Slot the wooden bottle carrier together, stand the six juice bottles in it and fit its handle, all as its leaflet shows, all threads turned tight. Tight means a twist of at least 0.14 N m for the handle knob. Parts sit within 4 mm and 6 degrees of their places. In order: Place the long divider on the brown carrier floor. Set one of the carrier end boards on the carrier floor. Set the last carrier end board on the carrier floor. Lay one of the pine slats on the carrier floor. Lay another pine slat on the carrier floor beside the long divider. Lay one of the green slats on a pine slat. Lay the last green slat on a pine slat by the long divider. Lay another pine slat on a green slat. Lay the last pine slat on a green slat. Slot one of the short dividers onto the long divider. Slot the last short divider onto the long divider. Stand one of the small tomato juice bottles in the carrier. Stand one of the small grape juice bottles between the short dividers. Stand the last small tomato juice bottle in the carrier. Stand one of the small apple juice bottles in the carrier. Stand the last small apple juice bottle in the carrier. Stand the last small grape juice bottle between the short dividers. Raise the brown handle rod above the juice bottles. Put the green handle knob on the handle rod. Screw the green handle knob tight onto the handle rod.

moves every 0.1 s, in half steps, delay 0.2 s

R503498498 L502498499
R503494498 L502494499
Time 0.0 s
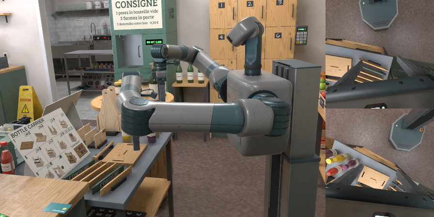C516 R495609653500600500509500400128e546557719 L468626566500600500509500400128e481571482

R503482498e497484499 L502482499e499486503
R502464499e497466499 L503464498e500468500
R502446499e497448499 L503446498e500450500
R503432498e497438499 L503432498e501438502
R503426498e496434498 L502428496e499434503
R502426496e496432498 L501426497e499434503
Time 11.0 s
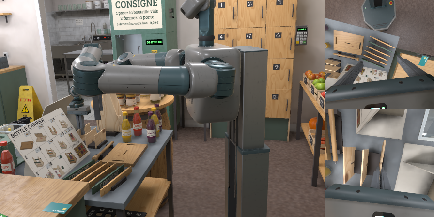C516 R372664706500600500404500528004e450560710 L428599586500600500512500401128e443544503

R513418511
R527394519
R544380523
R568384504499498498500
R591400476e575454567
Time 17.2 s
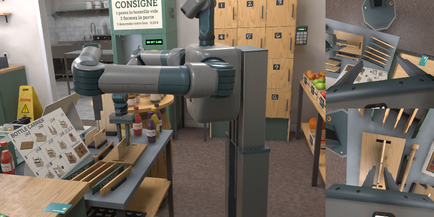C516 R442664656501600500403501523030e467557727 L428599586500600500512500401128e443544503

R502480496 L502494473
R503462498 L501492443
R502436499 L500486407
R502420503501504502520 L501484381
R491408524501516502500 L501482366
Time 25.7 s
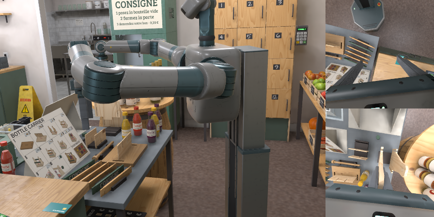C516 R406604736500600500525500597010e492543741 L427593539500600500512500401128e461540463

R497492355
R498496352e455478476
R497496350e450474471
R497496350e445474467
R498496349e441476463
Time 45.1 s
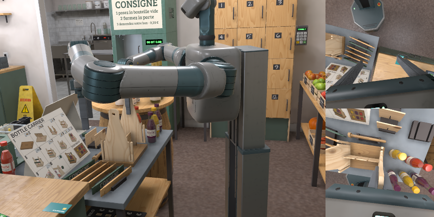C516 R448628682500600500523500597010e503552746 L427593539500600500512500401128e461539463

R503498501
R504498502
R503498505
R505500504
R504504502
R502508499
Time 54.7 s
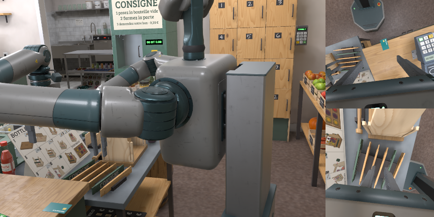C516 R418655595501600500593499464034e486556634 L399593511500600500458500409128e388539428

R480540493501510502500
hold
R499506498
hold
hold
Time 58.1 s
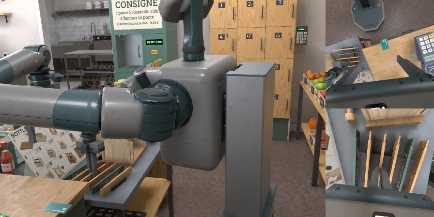C516 R412675593500600500589500455008e479568628 L399593511500600500458500409128e388540428

R502426499
R502400499500496500500e509442511
R502378499500494500500e510428513
R502362499500494500500
R503358501500492500500
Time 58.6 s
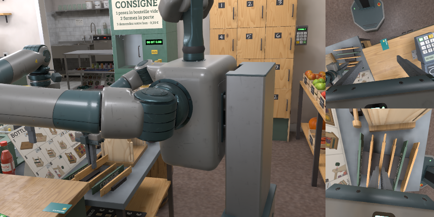C516 R412660593499600500590501457008e481559630 L399593511500600500458500409128e388539428

R500356507499492498500
R497360518499492498500
R488372542499492498500
R478392569500490500500
R470422597500490500500
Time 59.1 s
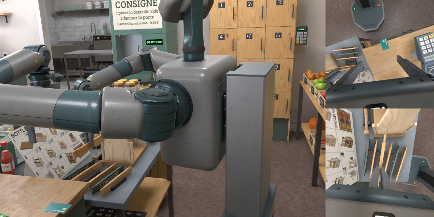C516 R411633596499600500592501462008e486544633 L399593511500600500458500409128e388540428

R465452617500490500500
R469478631500492500500e500500500
R476496635502492499500e500510500
R494510639503492501500
R511518635503492501500
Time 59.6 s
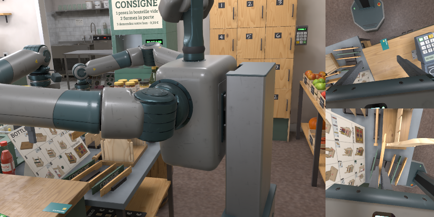C516 R405623618500600499595499468008e488542634 L399593511500600500458500409128e388540428

R534528631503492501500
R552536625501492502500
R566542619501492502500
R574546612501492502500
R578550603
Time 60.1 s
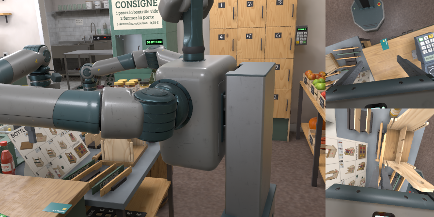C516 R411629644500600499596500473008e495547638 L399593511500600500458500409128e388540428

R576552592503494501500
R560552562
R540548532
R520534509
R509518499
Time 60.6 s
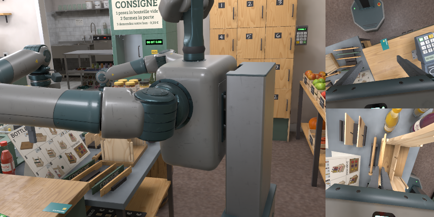C516 R423639660499600500597501477008e506553644 L399593511500600500458500409128e388540428

hold
hold
hold
hold
hold
hold
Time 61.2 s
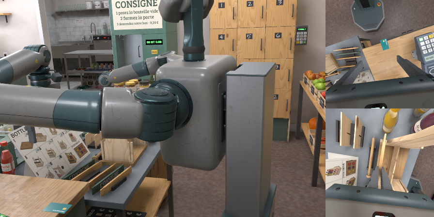C516 R424642660500600500597500477008e507554644 L399593511500600500458500409128e388540428

hold
hold
R500496496
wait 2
R500498496
R501502495
R502508496499500498500
R502512496
R502512496
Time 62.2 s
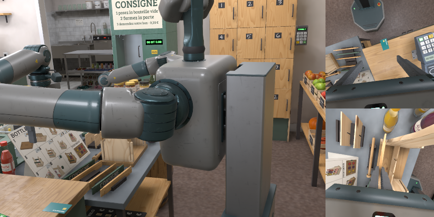C516 R424643660500600500597500477008e506554644 L399593511500600500458500409128e388540428

R502514496
R502512496
R502510496
hold
hold
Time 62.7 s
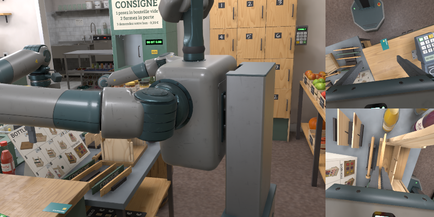C516 R424646660500600500597499477008e506556643 L399593511500600500458500409128e388540428

R501498497
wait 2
R501510497
R502524499e487510494
R502544499
R502556499503500501500
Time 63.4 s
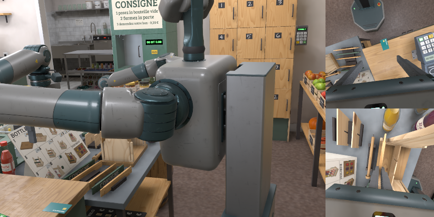C516 R424647660500600500597500477008e505557643 L399593511500600500458500409128e388540428

R502566499
R502568499
R502568499
R502566499501500502500
R502560499
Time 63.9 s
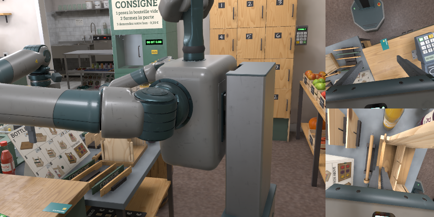C516 R424659660500600500597500477008e503563642 L399593511500600500458500409128e388540428

R502548499
R502530499
R501514497
hold
hold
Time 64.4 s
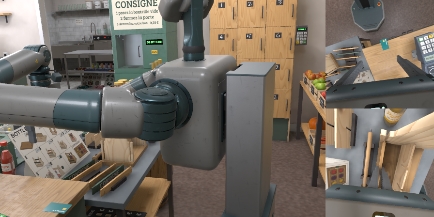C516 R424670660500600501597500477008e501568641 L399593511500600500458500409128e388539428

hold
R501498497500500500522
hold
hold
hold
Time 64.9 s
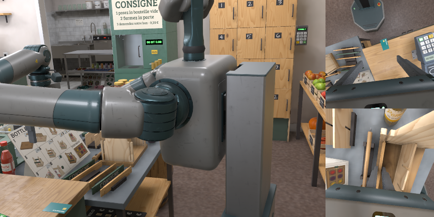C516 R424670660500600500597500477030e501568641 L399593511500600500458500409128e388540428

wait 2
R502480499
R502460499502500499504
R502430499502494499500
R502406496500486500500
R502384496500472500500
R502372496500460500500
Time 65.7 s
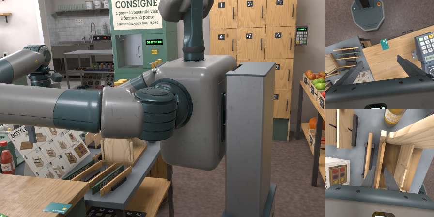C516 R424664660500600501598500478034e503564642 L399593511500600500458500409128e388540428

R502366496500452500500e510436505 Le499504503
R502364496500450500500
R502364496499448498500
R502364496499448498500
R502364496499448498500
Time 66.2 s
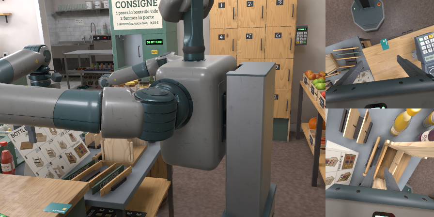C516 R424639660499600501600501506034e508551644 L399593511500600500458500409128e388540428

R501364495500450500500
R503370489502450499500
R505378481502448499500
R507392468499448498500
R511406456499448498500e500456493
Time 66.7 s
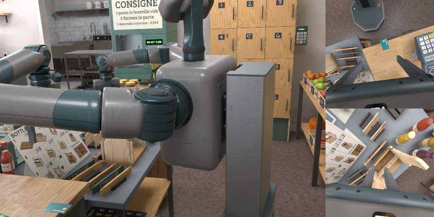C516 R424613660499600501592501540034e510541644 L399593511500600500458500409128e388540428

R513422441499448498500
R517436427500448500500
R520452409500448500500
R523466395500448500500
R525480382499450498500
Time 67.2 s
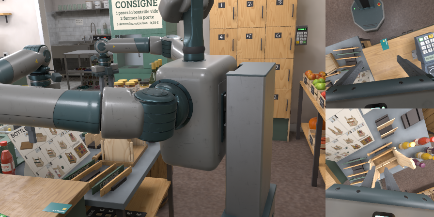C516 R426597650499600501572500570034e513533644 L399593511500600500458500409128e388540428

R525490375499450498500
R529496369499450498500
R529498366499448498500
R529498366499448498500e484488493
R529500366499448498500
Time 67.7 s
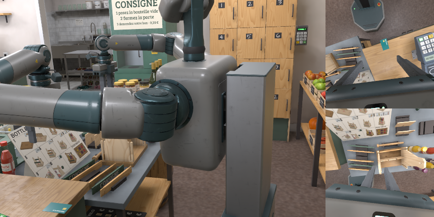C516 R431594627499600501544499590034e515532644 L399593511500600500458500409128e388540428

R529500366499448498500
R529502366497448499500
R526506372497448499500
R525516382497448499500
R523530395499450498500
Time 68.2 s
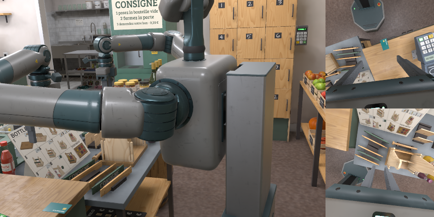C516 R436594601500600501509499600034e510530642 L399593511500600500458500409128e388540428

R520542409499448498500e457512486
R518558424499448498500e458522488
R515572440499448498500e462532490
R511590456497450499500e466548494
R508604470498450501500
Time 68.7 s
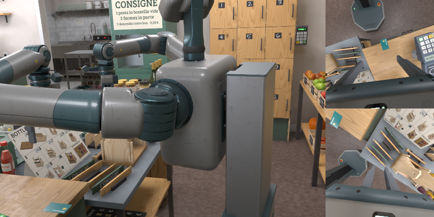C516 R440602583500600501474499597034e502532639 L399593511500600500458500409128e388540428

R506616483498448501500
R504624491500448500500
R502628496500448500500
R503632498500448500500e483572499
R502632499498448501500
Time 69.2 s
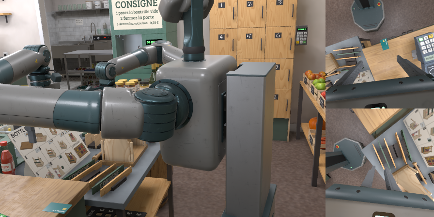C516 R441623578500600501442500582034e497545639 L399593511500600500458500409128e388540428

R502632499500448500500
R502632499501448502500
R502628499501452502500
R502610499499464503500
R502584499498476501500
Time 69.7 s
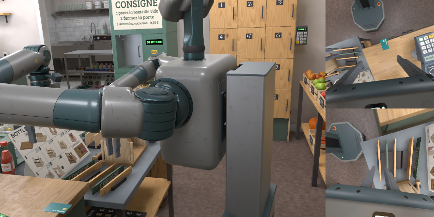C516 R441650578501600501417500556034e495560638 L399593511500600500458500409128e388539428

R503552498
Re492510495
hold
R502500499501500502500
hold
